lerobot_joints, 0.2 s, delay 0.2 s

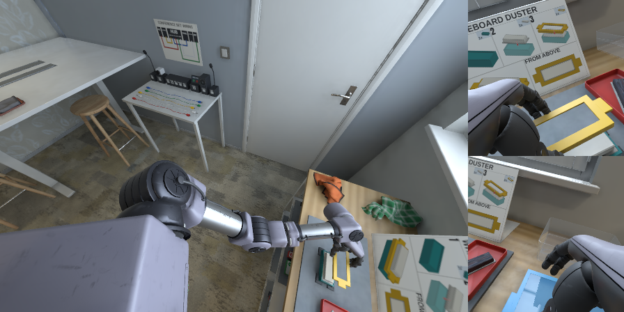R joints -23 3 131 -4 -65 45, 376 -279 159, 23 32 -92, 82 -57 1, 68, tips 15 5 124, 24 88 125, 5 88 125, -11 41 66, -27 38 60. L joints 33 -8 63 27 -71 -25, 614 75 109, -18 -30 -94, -85 53 -1, 52, tips 16 -13 124, 24 -80 125, 5 -80 125, -12 -43 56, -28 -40 50. Torso joints 524. Base. Camera 170 74 870, 8 61 -79, 99 -13 0
{"right_j1.pos": -23.0, "right_j2.pos": 2.8, "right_j3.pos": 130.7, "right_j4.pos": -4.5, "right_j5.pos": -64.9, "right_j6.pos": 45.1, "right_grip.pos": 70, "right_thumb_x.pos": 14.6, "right_thumb_y.pos": 5.5, "right_thumb_z.pos": 124.4, "right_index_x.pos": 24.2, "right_index_y.pos": 88.0, "right_index_z.pos": 125.3, "right_middle_x.pos": 5.0, "right_middle_y.pos": 88.1, "right_middle_z.pos": 125.2, "right_ring_x.pos": -11.3, "right_ring_y.pos": 40.5, "right_ring_z.pos": 66.3, "right_little_x.pos": -27.1, "right_little_y.pos": 37.8, "right_little_z.pos": 59.5, "left_j1.pos": 33.1, "left_j2.pos": -8.3, "left_j3.pos": 62.7, "left_j4.pos": 27.2, "left_j5.pos": -71.1, "left_j6.pos": -25.3, "left_grip.pos": 54, "left_thumb_x.pos": 15.8, "left_thumb_y.pos": -13.1, "left_thumb_z.pos": 124.3, "left_index_x.pos": 23.5, "left_index_y.pos": -80.4, "left_index_z.pos": 125.4, "left_middle_x.pos": 5.0, "left_middle_y.pos": -80.2, "left_middle_z.pos": 125.2, "left_ring_x.pos": -11.8, "left_ring_y.pos": -42.9, "left_ring_z.pos": 56.0, "left_little_x.pos": -27.8, "left_little_y.pos": -40.3, "left_little_z.pos": 50.3, "t1.pos": 524.2, "forward.pos": 0.0, "left.pos": 0.0, "turn_left.pos": 0.0}

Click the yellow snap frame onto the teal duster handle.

{"right_j1.pos": -23.0, "right_j2.pos": 2.7, "right_j3.pos": 130.7, "right_j4.pos": -4.5, "right_j5.pos": -64.9, "right_j6.pos": 45.1, "right_grip.pos": 70, "right_thumb_x.pos": 14.7, "right_thumb_y.pos": 5.8, "right_thumb_z.pos": 124.4, "right_index_x.pos": 24.3, "right_index_y.pos": 87.6, "right_index_z.pos": 125.2, "right_middle_x.pos": 5.0, "right_middle_y.pos": 87.4, "right_middle_z.pos": 125.1, "right_ring_x.pos": -11.4, "right_ring_y.pos": 40.5, "right_ring_z.pos": 65.9, "right_little_x.pos": -27.1, "right_little_y.pos": 37.8, "right_little_z.pos": 59.2, "left_j1.pos": 26.7, "left_j2.pos": -9.7, "left_j3.pos": 66.1, "left_j4.pos": 25.2, "left_j5.pos": -66.1, "left_j6.pos": -29.0, "left_grip.pos": 39, "left_thumb_x.pos": 21.0, "left_thumb_y.pos": -60.3, "left_thumb_z.pos": 108.2, "left_index_x.pos": 21.6, "left_index_y.pos": -55.3, "left_index_z.pos": 119.3, "left_middle_x.pos": 5.0, "left_middle_y.pos": -57.1, "left_middle_z.pos": 118.2, "left_ring_x.pos": -11.7, "left_ring_y.pos": -43.0, "left_ring_z.pos": 56.0, "left_little_x.pos": -27.5, "left_little_y.pos": -39.9, "left_little_z.pos": 50.7, "t1.pos": 524.2, "forward.pos": -0.2, "left.pos": -0.2, "turn_left.pos": 0.0}
